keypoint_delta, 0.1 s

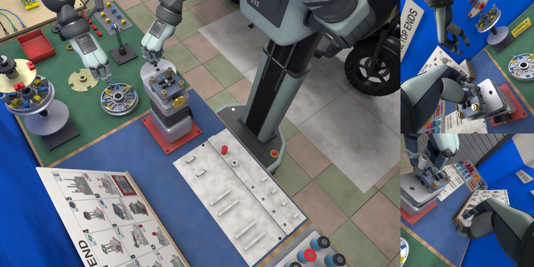R -227 585 491, 0 100 0, 60 0 -80, 11, tips 13 23 104, 12 57 107, 5 37 62, -8 33 55. L -102 591 557, 0 100 0, 64 0 77, 4, tips 15 -28 104, 15 -51 105, 6 -38 53, -8 -36 47. Base. Camera 880, 3 88 48, 100 -4 0

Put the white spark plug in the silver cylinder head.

R500500500498500504503500496t500500500i499500499m500500500r500501500 L496523504497499497503499503t502479491i501521491m500500500r500500500 B500500500
